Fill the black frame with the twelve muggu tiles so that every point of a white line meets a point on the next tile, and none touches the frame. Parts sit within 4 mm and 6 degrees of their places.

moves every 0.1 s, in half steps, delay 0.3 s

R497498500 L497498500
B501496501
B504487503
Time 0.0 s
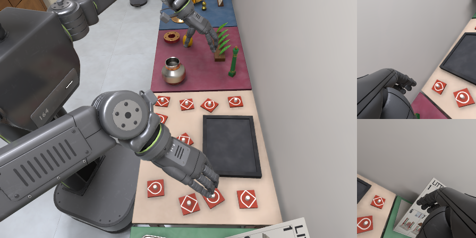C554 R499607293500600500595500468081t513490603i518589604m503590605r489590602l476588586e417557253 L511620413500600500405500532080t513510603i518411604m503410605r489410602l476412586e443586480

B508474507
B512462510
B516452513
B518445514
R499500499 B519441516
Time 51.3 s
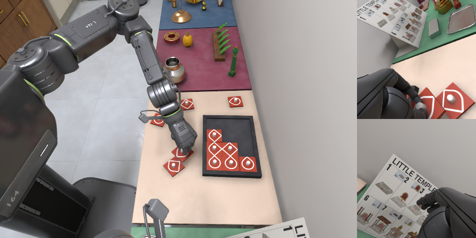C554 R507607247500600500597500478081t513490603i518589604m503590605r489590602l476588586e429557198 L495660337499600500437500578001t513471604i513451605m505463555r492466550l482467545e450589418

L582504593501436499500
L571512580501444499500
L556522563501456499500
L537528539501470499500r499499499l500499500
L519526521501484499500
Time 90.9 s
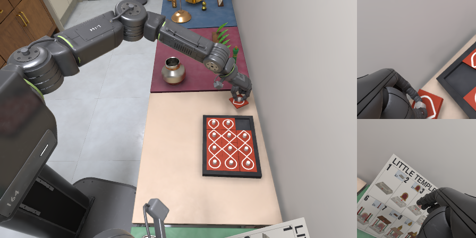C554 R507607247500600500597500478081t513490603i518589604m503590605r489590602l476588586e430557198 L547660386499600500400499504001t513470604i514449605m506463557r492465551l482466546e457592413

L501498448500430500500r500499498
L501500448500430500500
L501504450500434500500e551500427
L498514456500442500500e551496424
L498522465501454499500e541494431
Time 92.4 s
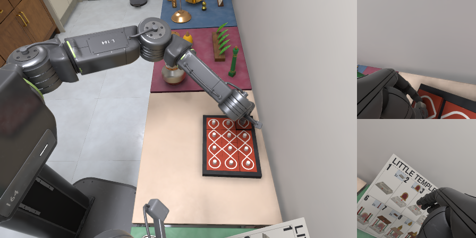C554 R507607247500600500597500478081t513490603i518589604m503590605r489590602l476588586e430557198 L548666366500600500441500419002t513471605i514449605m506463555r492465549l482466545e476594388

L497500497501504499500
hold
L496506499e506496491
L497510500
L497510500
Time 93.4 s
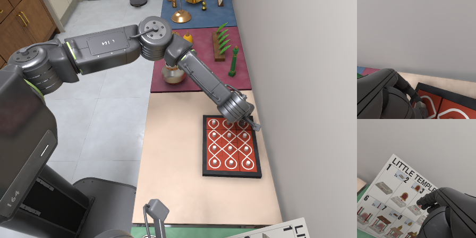C554 R507607247500600500597500478081t513490603i518589604m503590605r489590602l476588586e429557198 L548668365500600501440501420002t513470605i513449606m505463557r492465550l482466545e477593387

hold
Lt500498499i500503499
Lt499500500i500501500
L500496500t500501500i500499500
L500494500t500501500i500498500
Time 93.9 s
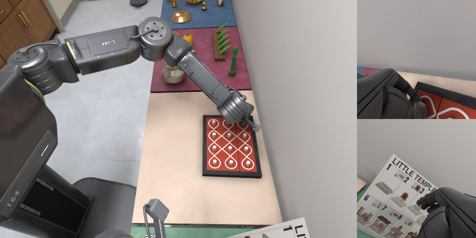C554 R507607247500600500597500478081t513490603i518589604m503590605r489590602l476588586e430557198 L548668365500600501440501420002t513470605i513449606m505463557r492465550l482466545e477593387

L499486499t501502500i500497500
L496478501t501503500i500497500
L490464507500506500500t500506500i500495500m500500502r500500502l500500501
L483452517500514500500t499503500i499499500r500501504l500501503
L471442536500530500500t499507500i499495500l500501503
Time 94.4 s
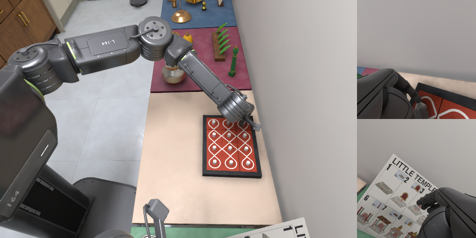C554 R507607247500600500597500478081t513490603i518589604m503590605r489590602l476588586e430557198 L548667365500600501440501420005t513473605i513447606m505463557r492465550l482466545e477593387

L458440552500544503500t500511500i500490500m500500502l500501503
L446440565500554503500t500515500i500485500r500500502
L440442570499560501500t500516500i500484500m500500502
L438444573499564501500m500501503
L438446576499566501500
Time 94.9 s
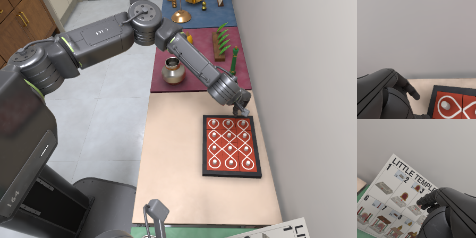C554 R507607247500600500597500478081t513490603i518589604m503590605r489590602l476588586e429557198 L543656372500600501425501433021t513483605i513437606m505463559r492466554l482467549e470587399

L438446576500566500500
L438444576500566500500
L436446575499564501500
L440448570499562501500
L449454562497554500500
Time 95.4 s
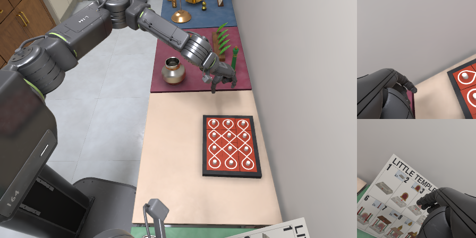C554 R507607247500600500597500478081t513490603i518589604m503590605r489590602l476588586e430557198 L529644389500600501403500477040t513497605i512424606m505464563r492466555l482467550e445586421

L460462547499544499500
L474476530500528500500
L485488516501516501500
L493494507
hold
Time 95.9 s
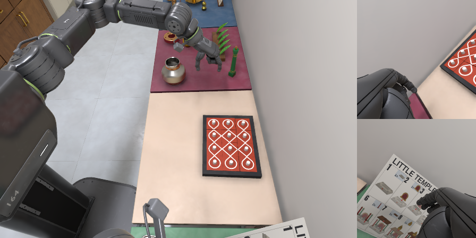C554 R507607247500600500597500478081t513490603i518589604m503590605r489590602l476588586e430557198 L518634402500600500402501518040t513497605i513424606m505464563r492466555l482467550e424590430

hold
hold
hold
hold
hold
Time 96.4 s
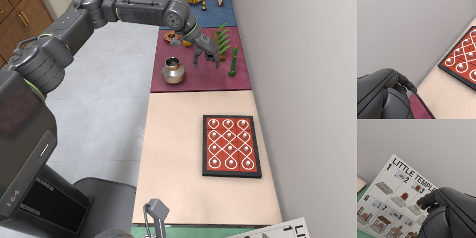C554 R507607247500600500597500478081t513490603i518589604m503590605r489590602l476588586e430557198 L517633404500600500403500522040t513497605i513424606m505464563r492466555l482467550e422590430

hold
hold
hold
hold
hold
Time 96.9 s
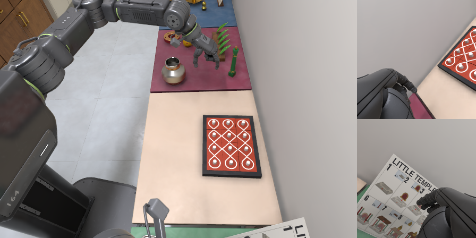C554 R507607247500600500597500478081t513490603i518589604m503590605r489590602l476588586e430557198 L517633404500600500403500522040t513497605i513424606m505464563r492466555l482467550e422590430

done
